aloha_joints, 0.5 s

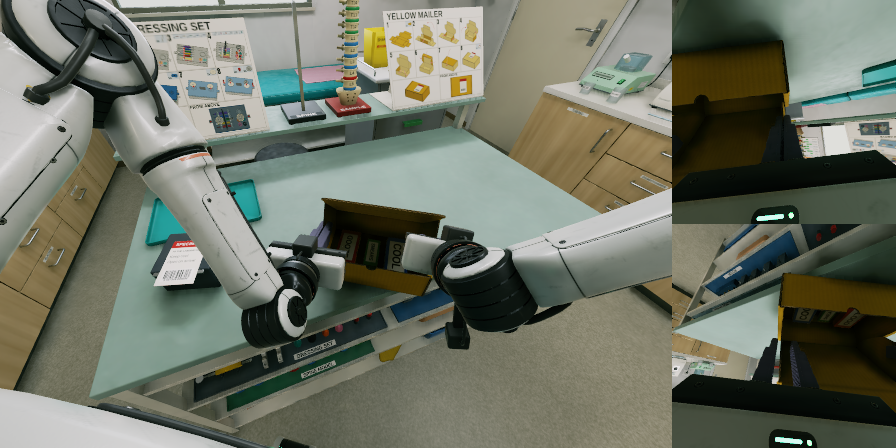R joints 119 18 -131 131 -138 73 131, 492 -98 135, 77 -2 -64, 4 100 3, 24. L joints 110 9 -145 132 -164 93 150, 499 116 120, 93 0 -36, -1 100 -3, 2. Torso joints 336. Base. Camera 149 17 506, 68 15 -72, 21 -98 0
[1.924, 0.160, -2.531, 2.308, -2.858, 1.618, 2.616, 0.01, 2.084, 0.311, -2.289, 2.281, -2.404, 1.270, 2.292, 0.19, 0.336, 0.000, 0.000, 0.000]

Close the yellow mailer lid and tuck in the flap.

[1.930, 0.167, -2.527, 2.306, -2.846, 1.593, 2.611, 0.00, 2.233, 0.410, -2.153, 2.364, -2.079, 1.311, 2.287, 0.19, 0.335, 0.000, 0.000, 0.000]
